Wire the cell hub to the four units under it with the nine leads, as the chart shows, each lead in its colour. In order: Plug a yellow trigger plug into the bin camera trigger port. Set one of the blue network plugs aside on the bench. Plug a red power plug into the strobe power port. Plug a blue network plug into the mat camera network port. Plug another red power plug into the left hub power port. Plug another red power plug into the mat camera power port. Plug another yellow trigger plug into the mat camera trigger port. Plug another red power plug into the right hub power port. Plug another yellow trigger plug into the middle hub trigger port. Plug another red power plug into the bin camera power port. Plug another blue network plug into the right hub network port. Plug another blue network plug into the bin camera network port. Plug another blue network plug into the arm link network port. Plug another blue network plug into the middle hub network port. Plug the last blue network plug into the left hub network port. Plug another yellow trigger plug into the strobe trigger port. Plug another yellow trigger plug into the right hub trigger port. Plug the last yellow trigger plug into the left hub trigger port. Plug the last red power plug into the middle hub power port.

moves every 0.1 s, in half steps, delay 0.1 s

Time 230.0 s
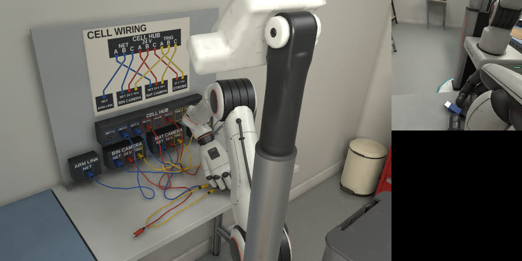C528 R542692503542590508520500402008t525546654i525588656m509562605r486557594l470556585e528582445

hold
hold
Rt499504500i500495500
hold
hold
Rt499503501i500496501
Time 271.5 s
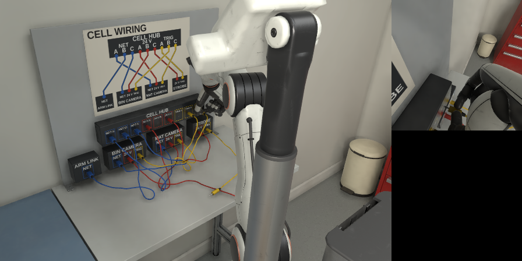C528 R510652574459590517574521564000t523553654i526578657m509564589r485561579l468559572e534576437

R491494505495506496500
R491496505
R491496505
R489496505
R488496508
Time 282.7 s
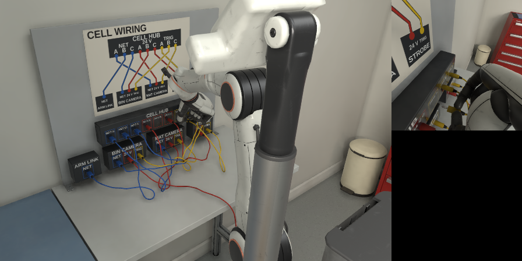C528 R494652554466589530575507565000t523553654i526578657m509563589r486561579l469560572e532567417

Rt505521489i504480488m500501499
Rt504517491i503484490m500501498r499501498l500500499
Rt504513494i502488494m500501497l500501498
Rt503511495i499490494m500500499l500500499
Ri495490494
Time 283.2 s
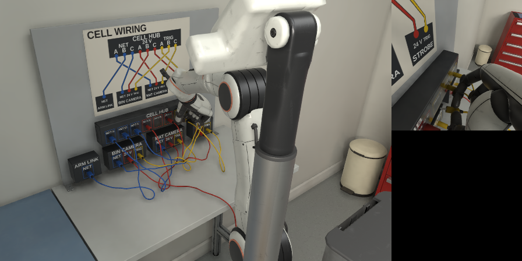C528 R493652554465589530575507565000t524552655i530578657m509565587r485562578l468560571e532567418

R504498498i500490494m500500502r500500501l501499501
R504496498
hold
hold
hold
R497502504496504497500
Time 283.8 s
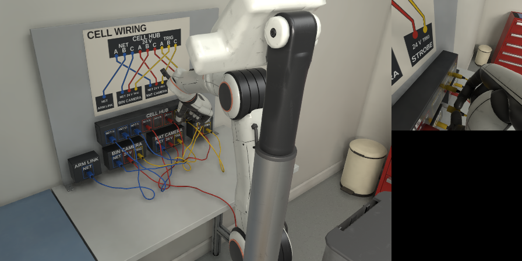C528 R494652554465589530575507565000t524552655i526578657m509565588r486562579l468559572e532567418

R493504508490508494500
R491504509t503512494i502489494
R493500508t504514493i503487493
R496498506t504517491i503485491
R497496504t503513494i502488494
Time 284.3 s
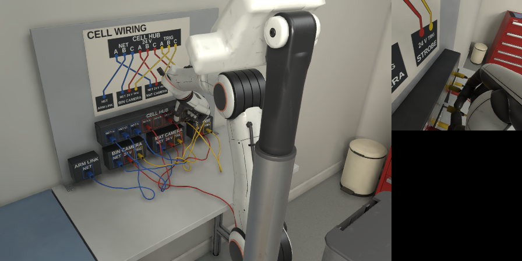C528 R492653556469591528578508562000t524552654i526578657m509565588r486562579l468559572e529569422

R499498503t503511495i502490495
R499498503t503512494i502489494
R498496501t503511495i502490495
R498492501t503513494i502488493
R498494501t504515492i503486491
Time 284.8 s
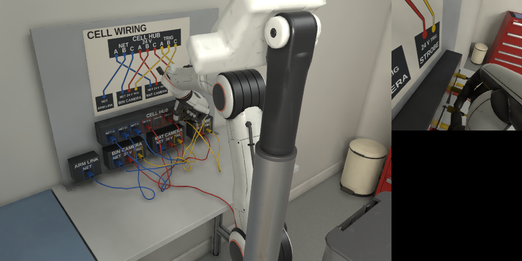C528 R491652557469591528578508562000t524552654i526578657m509565589r486562579l468559572e529569423

Rt504518491i503484490
Rt505520489i504481488
Rt505522488i504479487
Rt505523487i504478485
Ri504478486
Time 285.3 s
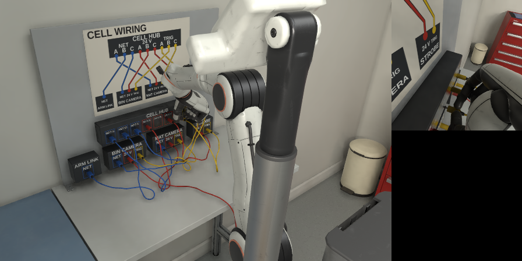C528 R491652557469591528578508562000t524553654i526578657m509565589r486562579l468559572e529569423

hold
R498496501499502498500
R495494503498502496500
R491496505496502497500
R490496507
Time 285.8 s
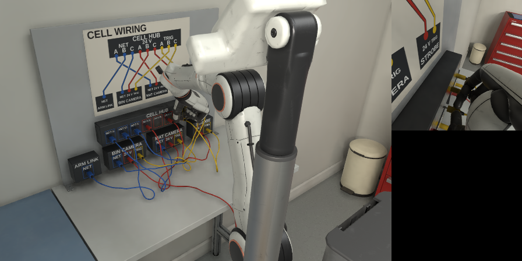C528 R491652557471592527579507561000t524553654i527578657m509565589r486562579l468559572e528570424

R490496507
R489496505
R488498508
R487498509
R486496512
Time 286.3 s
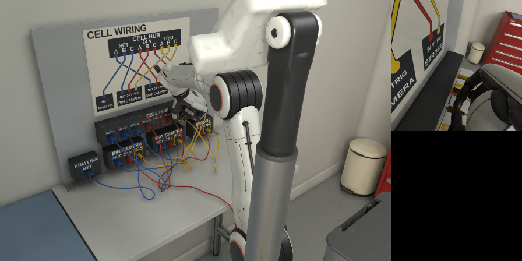C528 R490652559471592526579508560000t523553654i527578657m509565589r486562579l468559572e527571426

R488498511
Rt505522487i504478485
R488498508
hold
hold
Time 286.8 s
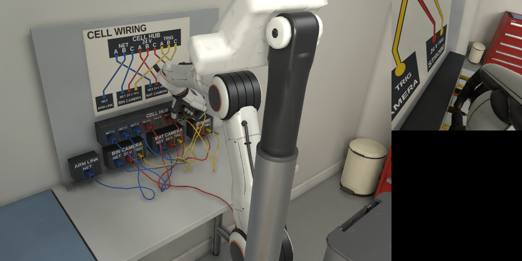C528 R489652560471592526579508560000t522553654i526579657m509565589r486562579l468559572e526572427

R495498503t503514493i503486492
R498498501t501502499i501497499
R500496500t500499500i500501500
R500492500t500498500i500502500
R502482495t500498500i499502500
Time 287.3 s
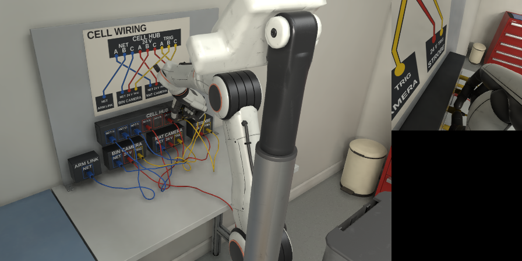C528 R489651560471592526579508561000t522552654i526579657m509565589r486562579l468559572e527571427

R511470486t500497500i499503500
R524460468t501493500i499508499m500499505r500498503l501498503
R537462445500502500500t501495500m500499508r500498505l500498504
R542490420496506500500t502497500m500499508r500497510l501497508
R543522399490510498500i500501500m499500509r500498508l500499505
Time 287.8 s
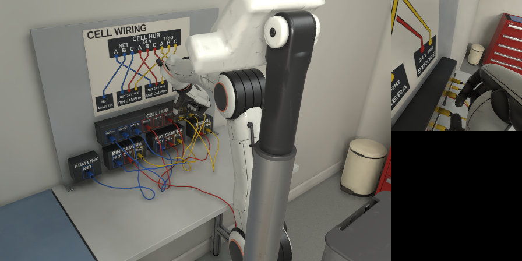C528 R495644551471592527580508560009t523546654i525588656m509563595r486560583l468557575e532566415

R539544388487512497500m499499508r500500505l501499503
R538550386487512497500m500498506r500500503l501500502
R539552388486512498500m500499504r500500503l501500502
R537552389486514498500l501500502
R536552387486514498500r500499502l500500502
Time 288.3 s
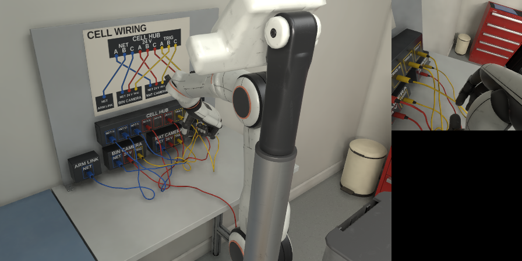C528 R506656521474594521586512550008t524546654i525588657m509561604r486558591l469556581e540562397

R536552387484512499500r500499502l500500503
R538552390484512499500m500500501
R537554389484512499500l501500502
R535554390486512498500l501499501
R535556397486512498500
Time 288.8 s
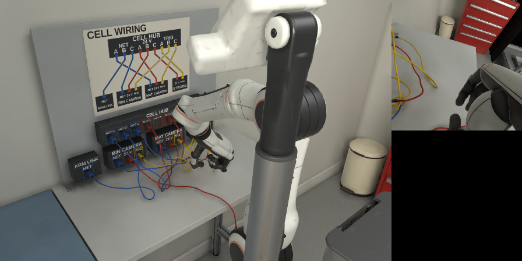C528 R515670491476596514591517538008t524546654i525588657m509561605r486557594l470556584e549563381

R525566426488510499500
R512572462
R504566487
R503548496
R502532499497500499500
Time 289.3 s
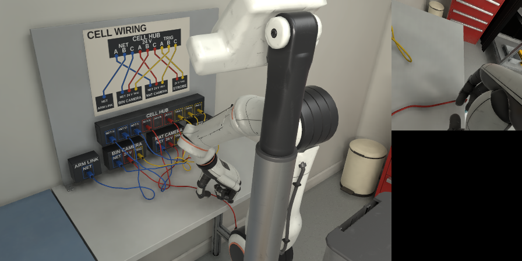C528 R519686477477597510593519532008t524546654i525588657m509561605r486557594l470555585e549563381

R501522502
R495512512
R485504523
R475504535
R470504542
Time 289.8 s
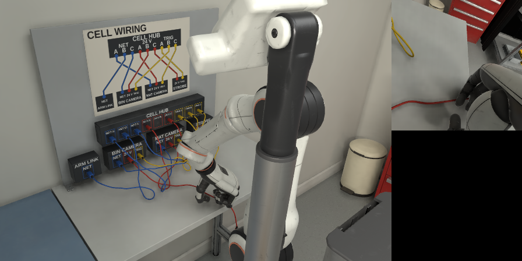C528 R518691481478597509593519531008t524546654i525587655m509561605r486557594l470555585e544562390

R469504545i499501502
R469502545i499502502
R469502545
R468504548i499502502
R468504548
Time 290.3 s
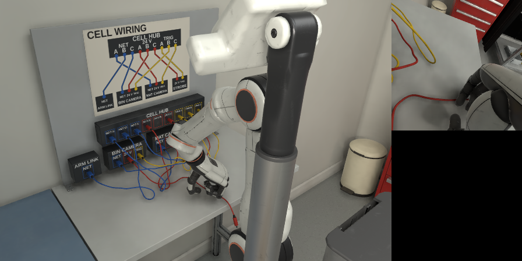C528 R511691491478597509593518531008t524546654i525587656m509561605r486557594l470555585e538563399

R467504546
R467504546i499502502
R467504546
R468506548
R471504544
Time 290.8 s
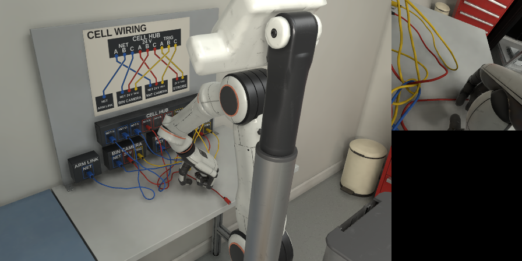C528 R502691505478597509593518531008t524546654i525588657m509561605r486557594l470555585e530566412

R481494528
R491480509
R498458501
R500444500i500499499
R502460499
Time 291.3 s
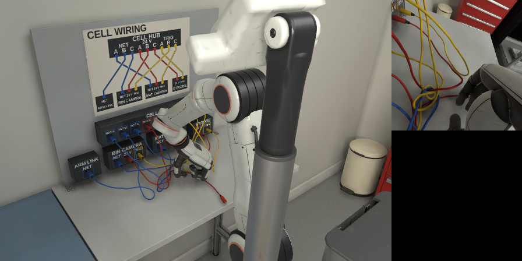C528 R499685510477597509593519531009t524546654i524589658m509562605r486557594l470555585e530566412

hold
Ri500499499
R500500500
hold
hold
R507484496503484501500
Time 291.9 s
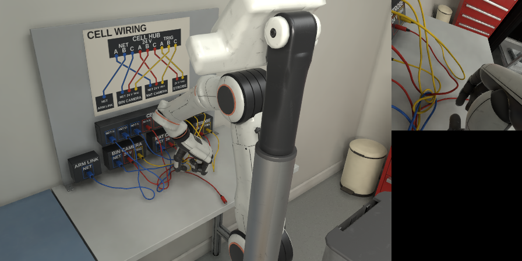C528 R499682510477597509593519532008t524546654i525588657m509562605r486557594l470555585e531565411

R514468493504468503500
R521456489505456504500
R523452488506448504500
R523448488506444504500
R521448489507444505500
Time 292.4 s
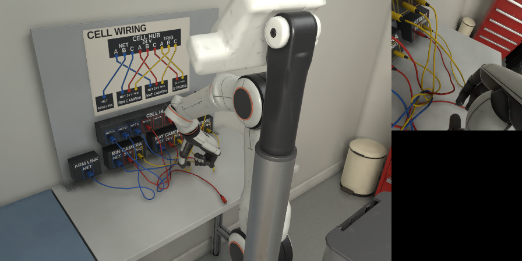C528 R502672507473596503574519564008t524546654i525588657m509562605r486557594l470555585e541562394

R521450489507448505500
R520452490506450504500
R519456493506454504500
R519458493505456504500
R516462492504458503500
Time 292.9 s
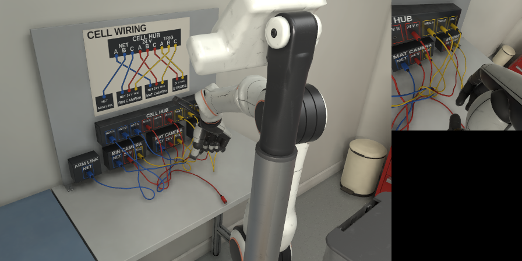C528 R508659505470595495535516592008t524546654i525588657m509562605r486557594l470555585e546563380

R514462493504458503500
R516460492505458504500
R516458492505458504500
R516458492505456504500
R516460492505452504500
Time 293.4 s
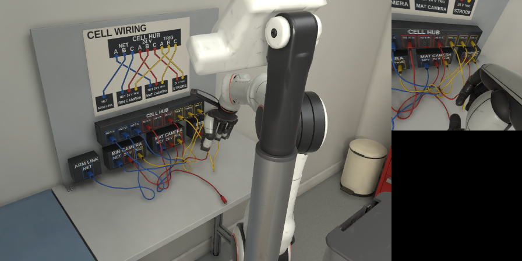C528 R512649502472595488499512599008t524546654i525588657m509562605r486557594l470555585e544563377

R518476491503448505500
R517500489499448507500
R519526488497446508500
R520542485496444509500
R519552484493442508500
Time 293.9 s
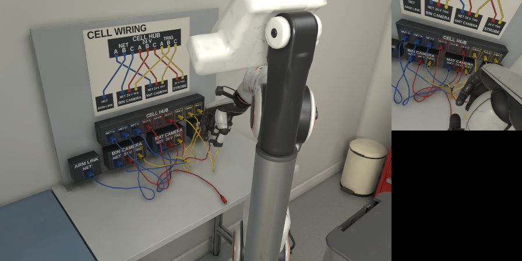C528 R517647499477594477448508585008t524546654i525588657m509562605r486557594l470555585e543562390

R519554484493442508500
R519554484495442507500
R519554484495442507500
R516554483494442505500
R518554482492442506500
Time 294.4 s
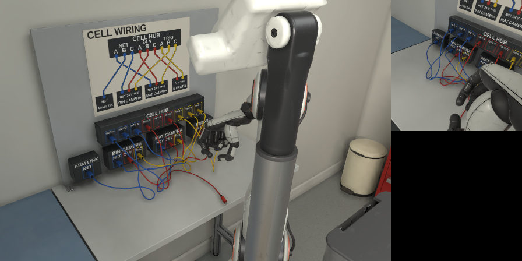C528 R523661494487593465411505546008t524546654i525588657m509562605r486557594l470555585e547565413

R517554480492442506500
R517554480494442505500
R513570482494448505500
R511586486496460505500
R508566489496476502500
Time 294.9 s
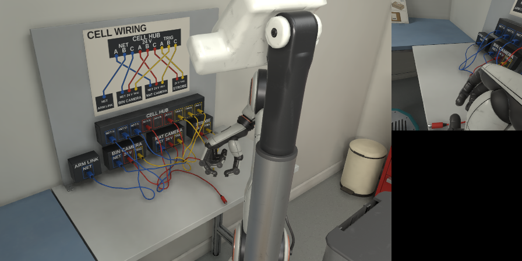C528 R527675490500591459400501500008t524546654i525588657m509562605r486557594l470555585e548571430

R504528494
hold
hold
hold
hold
hold
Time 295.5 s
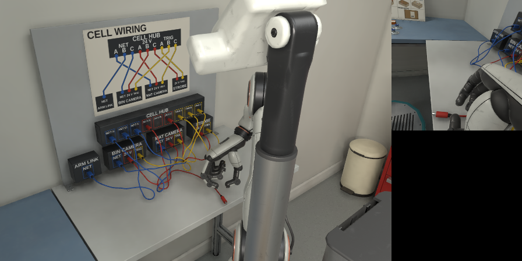C528 R528684489504591458401500490008t524546654i525588657m509562605r486557594l470555585e548575436

R499498498
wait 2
R502516479500498500500
R503530462
R503534467
R502528483
R501522493
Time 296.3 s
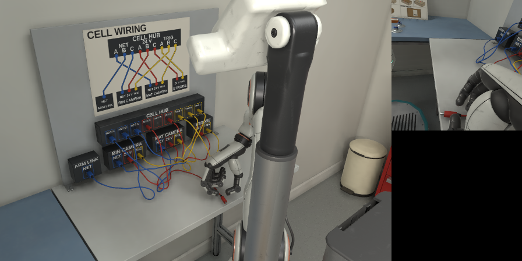C528 R529689483505591458401500489008t524546654i525588657m509562605r486557594l470555585e548574435

R499516498
R499508498
hold
hold
Rt500504501i501496501
hold
